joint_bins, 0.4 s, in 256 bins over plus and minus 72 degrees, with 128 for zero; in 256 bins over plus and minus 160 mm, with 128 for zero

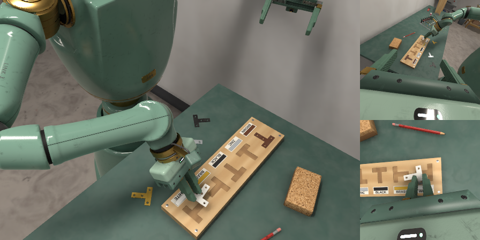R joints 76 53 -87 119 -160 82 41, 513 -206 59, 49 7 -87, 15 -99 0, 13. L joints 25 63 -1 119 -84 78 -64, 444 234 271, 26 -88 -40, -95 -30 3, 110. Torso joints 285. Camera 719 -481 676, -45 50 -74, 74 67 0

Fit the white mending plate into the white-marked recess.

125 129 129 123 126 129 134 19 128 128 128 128 128 128 128 255 128
